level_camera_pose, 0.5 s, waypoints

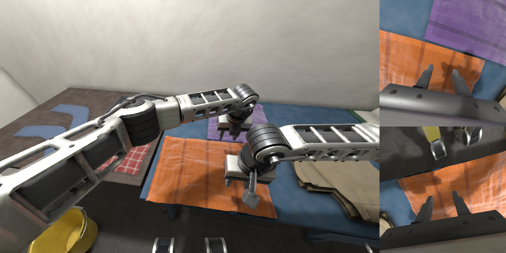R 148 405 152, 0 100 1, -99 0 14, 45. L 158 404 342, 2 99 14, 100 -1 -7, 45. Base. Head 0 45. Camera 1288, 0 71 71, 100 0 0
R537601288500600501401500514045 L539601335502599514600499493045 B500500500 E500500

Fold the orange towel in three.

R537614288500600500401500511045 L542614336502599514599499490045
